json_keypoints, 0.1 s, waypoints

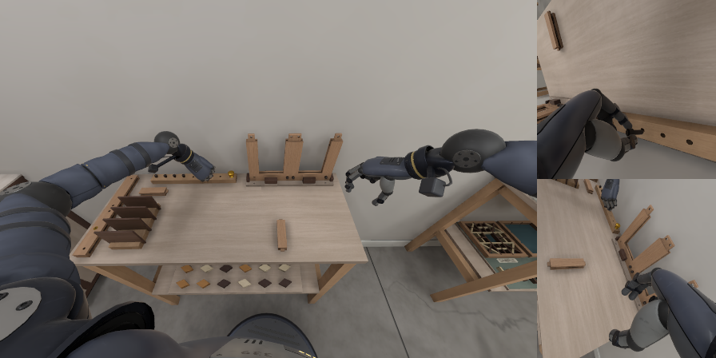R 480 -171 232, 0 0 -100, 54 84 0, 56, tips 15 11 125, 23 82 126, 6 82 125, -10 40 66, -22 39 59. L 605 388 70, 65 13 -75, 41 77 49, 1, tips 15 -35 124, 16 -59 125, 6 -44 67, -10 -41 60, -21 -40 54. Base. Head 12 47. Camera 128 17 618, 67 14 -73, 21 -98 0
{"right": {"points": [479.8, -171.4, 351.5, 459.5, -203.4, 231.5, 500.1, -139.3, 231.5], "thumb": [15.1, 11.3, 124.7], "index": [23.4, 82.0, 125.6], "middle": [6.5, 82.3, 125.4], "ring": [-9.8, 39.9, 65.8], "little": [-21.6, 39.5, 59.3]}, "left": {"points": [526.2, 371.6, 159.8, 608.9, 395.9, 75.6, 600.3, 379.4, 65.1], "thumb": [15.1, -35.2, 124.0], "index": [15.7, -59.1, 125.2], "middle": [6.5, -44.1, 67.3], "ring": [-9.6, -41.3, 60.0], "little": [-21.2, -40.1, 54.5]}, "base": [0.0, 0.0, 0.000], "head": [0.209, 0.821]}

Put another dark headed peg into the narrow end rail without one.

{"right": {"points": [480.0, -170.9, 351.9, 459.3, -203.2, 232.0, 500.0, -138.6, 231.8], "thumb": [15.2, 10.8, 124.7], "index": [23.4, 82.4, 125.6], "middle": [6.5, 82.6, 125.4], "ring": [-9.9, 40.0, 65.6], "little": [-21.4, 39.3, 58.8]}, "left": {"points": [508.8, 320.7, 140.3, 603.9, 343.3, 70.0, 593.5, 333.8, 55.7], "thumb": [16.1, -39.2, 123.0], "index": [16.7, -55.1, 124.2], "middle": [6.5, -44.0, 65.5], "ring": [-9.7, -41.9, 58.4], "little": [-20.4, -40.4, 53.8]}, "base": [0.0, 0.0, -0.001], "head": [0.211, 0.820]}
